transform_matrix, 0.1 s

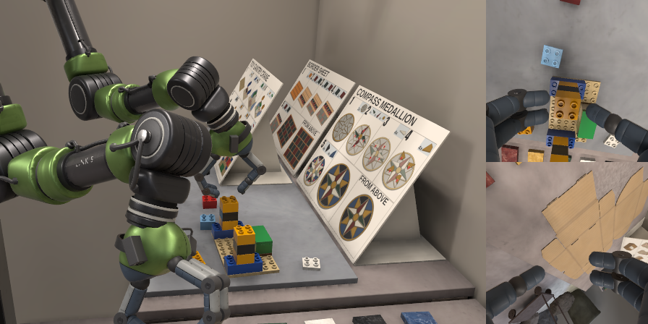R 509 -563 109, 39 -55 -74, 83 -13 53, 47, tips 0 -33 129, 12 32 131, -12 32 130. L 539 -123 102, -1 -1 -100, 96 27 -1, 39, tips 0 29 129, 12 -27 130, -12 -27 130. Base. Camera 569 -1005 495, 0 94 -34, 100 1 3
right matrix: 0.391 0.835 0.388 0.509 0.826 -0.133 -0.547 -0.563 -0.405 0.534 -0.742 0.109; gripper: 0.047; thumb: 0.000 -0.033 0.129; index: 0.012 0.032 0.131; middle: -0.012 0.032 0.130
left matrix: -0.273 0.962 -0.012 0.539 0.962 0.273 -0.012 -0.123 -0.008 -0.015 -1.000 0.102; gripper: 0.039; thumb: 0.000 0.029 0.129; index: 0.012 -0.027 0.130; middle: -0.012 -0.027 0.130
base: 0.000 0.000 0.000

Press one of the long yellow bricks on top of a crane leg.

right matrix: 0.658 0.643 0.393 0.538 0.728 -0.409 -0.551 -0.540 -0.193 0.648 -0.737 0.102; thumb: 0.000 -0.032 0.128; index: 0.012 0.032 0.130
left matrix: -0.397 0.918 -0.011 0.523 0.918 0.397 -0.013 -0.066 -0.008 -0.015 -1.000 0.113; gripper: 0.040; thumb: 0.000 0.029 0.130; index: 0.012 -0.028 0.131; middle: -0.012 -0.028 0.131
